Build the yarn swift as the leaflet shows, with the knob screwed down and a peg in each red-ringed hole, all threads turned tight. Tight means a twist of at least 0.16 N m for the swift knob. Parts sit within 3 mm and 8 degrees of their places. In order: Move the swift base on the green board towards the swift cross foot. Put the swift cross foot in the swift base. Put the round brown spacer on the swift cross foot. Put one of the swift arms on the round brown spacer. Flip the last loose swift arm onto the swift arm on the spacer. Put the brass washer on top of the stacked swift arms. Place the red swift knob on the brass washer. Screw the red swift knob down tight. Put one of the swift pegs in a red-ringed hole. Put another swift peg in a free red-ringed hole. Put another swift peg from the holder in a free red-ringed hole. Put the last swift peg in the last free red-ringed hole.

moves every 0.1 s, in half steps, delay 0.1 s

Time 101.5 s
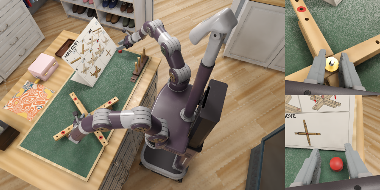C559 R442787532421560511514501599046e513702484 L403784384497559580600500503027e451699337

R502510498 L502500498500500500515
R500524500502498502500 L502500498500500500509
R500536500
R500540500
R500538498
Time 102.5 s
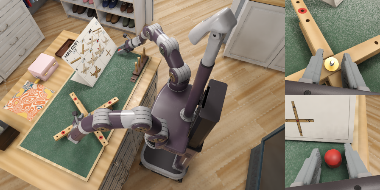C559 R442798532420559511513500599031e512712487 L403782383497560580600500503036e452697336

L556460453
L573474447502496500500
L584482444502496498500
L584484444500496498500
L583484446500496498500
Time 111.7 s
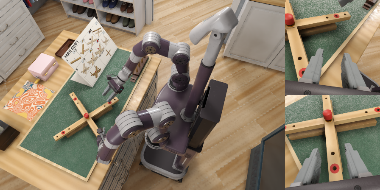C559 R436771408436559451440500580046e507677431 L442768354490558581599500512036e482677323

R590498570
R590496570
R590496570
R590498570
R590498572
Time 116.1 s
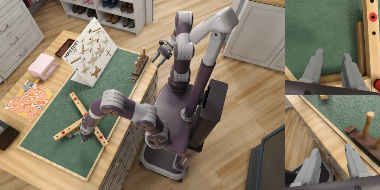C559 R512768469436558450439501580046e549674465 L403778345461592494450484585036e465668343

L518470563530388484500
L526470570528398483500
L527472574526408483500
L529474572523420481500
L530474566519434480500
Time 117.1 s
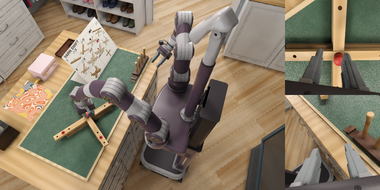C559 R512768469436558450439501580046e549674465 L414766376500600499411499454036e466668355

hold
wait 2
L502498496
hold
hold
L492504501500500500510
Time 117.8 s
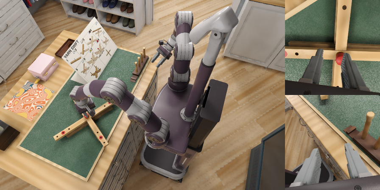C559 R512768469436558450439501580046e549674465 L414766377501600500412501452036e466668355

L479508507
L462516515
L453520518
L458518517
L468512512
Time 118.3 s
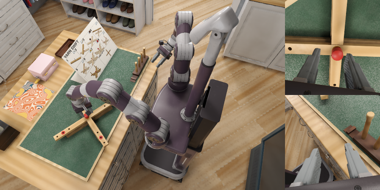C559 R512768469436558450439501580046e549674465 L407769380501600500412501452046e460674358

hold
L496500500
hold
hold
L502500498500494502500
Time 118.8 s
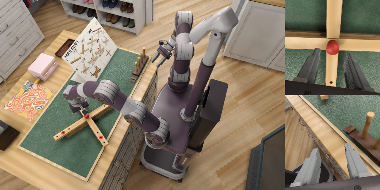C559 R512768469436558450439501580046e549674465 L403771381501600500412501452046e457677359

L502502498500488500500
L502504498500480500500
L500506498502472500500
L500508498502466500500
L500510498500462500500
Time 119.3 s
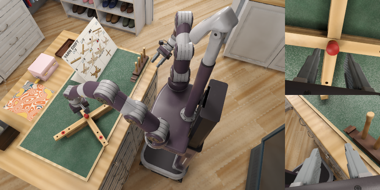C559 R512768469436558450439501580046e549674465 L403772382501600500419501441046e457677359

L502510498500462500500
L502508498500464500500
L502508496500464500500
L500508498500464500500
L500508498500464500500
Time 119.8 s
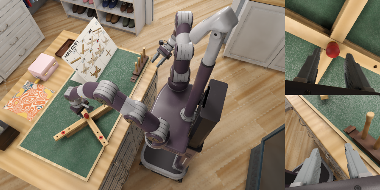C559 R512768469436558450439501580046e549674465 L403775382501600500444501417046e456678359

L500510498502464502500
L502512498502464502500
L502516498500466500500
L502522498500468500500
L500528498500470500500
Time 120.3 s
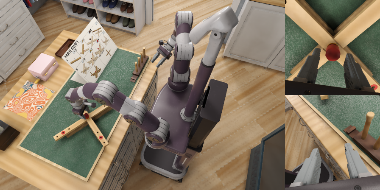C559 R512768469436558450439501580046e549674465 L403778382500600500473500404046e455680360

L500524498500478500500
L500516498500484500500
hold
hold
hold
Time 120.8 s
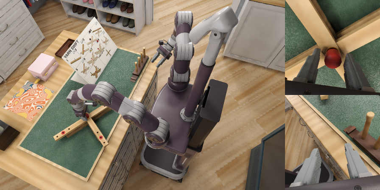C559 R512768469436558450439501580046e549674465 L403783382500600500492500400046e453683361

L502498498502500500460
L502500498502500500460
L502500496500500500469
hold
hold
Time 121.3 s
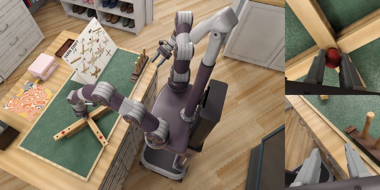C559 R512768469436558450439501580046e549674465 L403783382500600501492501400028e453682360

hold
L502500498500544500500
L502500498500590500500
L502500498500610502500
L502500498500610502500
L502500496498610502500
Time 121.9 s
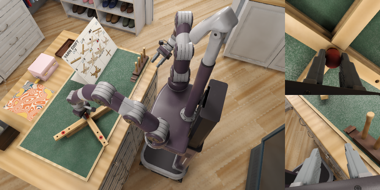C559 R512768469436558450439501580046e549674465 L403783382500600501444501417028e453682360

L500500496498612502500
L500500496498612502500
L500500496500612502500
L500500496500612502500
L500500496500610502500
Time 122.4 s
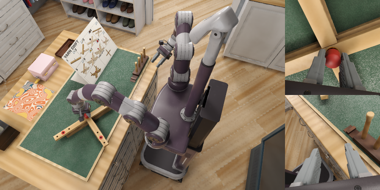C559 R512768470436558450439501580046e549674465 L403783382501600501400501503028e453683360

L500500496500612504500
L499500496500612504500
L498500498500612502500
L498500498500612502500
L498500498502610502500
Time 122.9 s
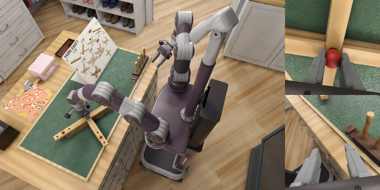C559 R512768470436558450439501580046e549674465 L403783382501600500449500586028e453683361

L498500498502602502515
L498500498502566502509
L500498498500518502500
L502496498500458500500
L502496498502410500500
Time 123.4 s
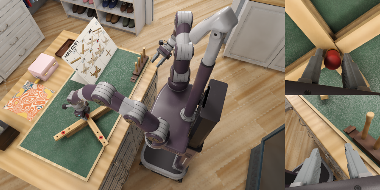C559 R512768469436558450439501579046e549674465 L403784381500600500515500599037e453683360

L500498498502388500500
L500500498500384500500
L500498498500384498500
L502498498500386500500
L502498498500386500500
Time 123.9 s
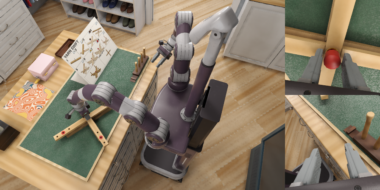C559 R512768469436558450439501580046e549674465 L403784381500600500429500571037e453683360

L502498498502384500500
L500498498502384500500
L500498498500384498500
L502498498500386498500
L502500498502386500500
